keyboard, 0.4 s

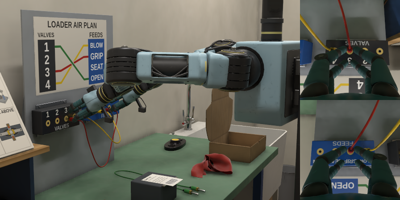R -148 276 1721, -74 54 40, -48 0 -88, 14, tips 19 -14 131, 19 16 131, -19 20 131, -19 -21 131. L -256 275 1523, -74 53 41, -48 0 -88, 12, tips 18 14 131, 19 -14 131, -19 -11 131, -19 9 131. Base. Camera 1444, 0 15 99, 100 0 0

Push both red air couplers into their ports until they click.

R> d1 s1 i1 j1 x14 thumb 0 6 0 index 0 -5 0 middle 0 -4 0 ring 0 5 0 L> d1 f1 s1 i1 j1 x12 thumb 0 -5 0 index 0 6 0 middle 0 6 0 ring 0 -3 0
